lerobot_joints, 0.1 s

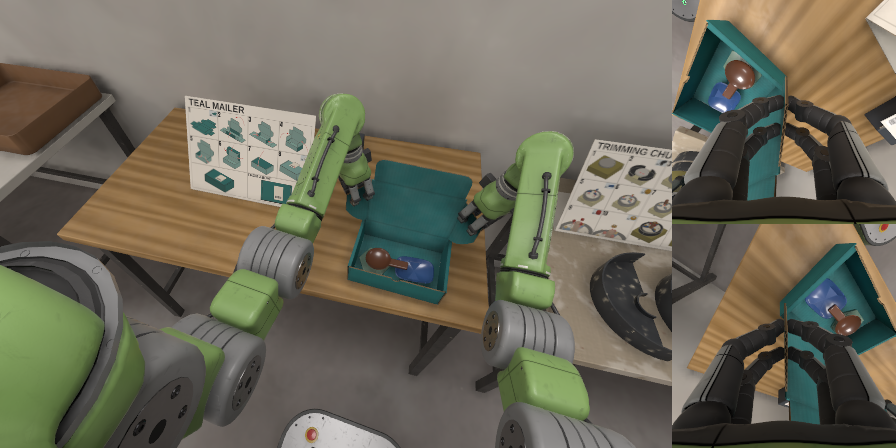R joints -1 30 24 64 64 -141 -77, 641 -146 978, 12 15 -98, -73 69 1, 0, tips 19 -4 147, 18 9 146, -18 8 146, -18 -5 146. L joints -2 21 48 41 55 -129 -86, 641 142 978, 12 -15 -98, 73 68 -1, 0, tips 18 7 146, 18 -6 146, -18 -9 145, -18 4 146. Torso joints 750. Base. Camera 104 23 1589, 57 19 -80, 31 -95 0
{"right_j1.pos": -1.4, "right_j2.pos": 29.7, "right_j3.pos": 23.7, "right_j4.pos": 63.6, "right_j5.pos": 63.6, "right_j6.pos": -140.8, "right_j7.pos": -77.0, "right_grip.pos": 0, "right_thumb_x.pos": 18.6, "right_thumb_y.pos": -4.2, "right_thumb_z.pos": 146.6, "right_index_x.pos": 18.4, "right_index_y.pos": 9.0, "right_index_z.pos": 146.0, "right_middle_x.pos": -18.4, "right_middle_y.pos": 8.2, "right_middle_z.pos": 146.2, "right_ring_x.pos": -18.4, "right_ring_y.pos": -4.9, "right_ring_z.pos": 146.0, "left_j1.pos": -2.0, "left_j2.pos": 21.0, "left_j3.pos": 48.3, "left_j4.pos": 41.1, "left_j5.pos": 54.8, "left_j6.pos": -128.8, "left_j7.pos": -86.0, "left_grip.pos": 0, "left_thumb_x.pos": 18.1, "left_thumb_y.pos": 7.2, "left_thumb_z.pos": 145.7, "left_index_x.pos": 18.4, "left_index_y.pos": -6.0, "left_index_z.pos": 146.0, "left_middle_x.pos": -18.4, "left_middle_y.pos": -9.2, "left_middle_z.pos": 145.5, "left_ring_x.pos": -18.4, "left_ring_y.pos": 4.1, "left_ring_z.pos": 145.9, "t1.pos": 750.4, "forward.pos": 0.0, "left.pos": 0.0, "turn_left.pos": 0.0}

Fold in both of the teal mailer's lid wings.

{"right_j1.pos": -5.2, "right_j2.pos": 22.9, "right_j3.pos": 29.4, "right_j4.pos": 66.9, "right_j5.pos": 56.5, "right_j6.pos": -138.3, "right_j7.pos": -53.2, "right_grip.pos": 0, "right_thumb_x.pos": 18.5, "right_thumb_y.pos": 11.6, "right_thumb_z.pos": 138.3, "right_index_x.pos": 18.4, "right_index_y.pos": -12.3, "right_index_z.pos": 134.6, "right_middle_x.pos": -18.4, "right_middle_y.pos": -14.6, "right_middle_z.pos": 134.5, "right_ring_x.pos": -18.4, "right_ring_y.pos": 15.8, "right_ring_z.pos": 134.4, "left_j1.pos": -5.8, "left_j2.pos": 13.4, "left_j3.pos": 54.9, "left_j4.pos": 43.5, "left_j5.pos": 47.4, "left_j6.pos": -125.2, "left_j7.pos": -62.0, "left_grip.pos": 0, "left_thumb_x.pos": 18.1, "left_thumb_y.pos": -7.2, "left_thumb_z.pos": 137.8, "left_index_x.pos": 18.4, "left_index_y.pos": 16.3, "left_index_z.pos": 133.1, "left_middle_x.pos": -18.4, "left_middle_y.pos": 10.7, "left_middle_z.pos": 135.5, "left_ring_x.pos": -18.4, "left_ring_y.pos": -16.7, "left_ring_z.pos": 134.0, "t1.pos": 750.4, "forward.pos": -0.1, "left.pos": -0.2, "turn_left.pos": 0.0}
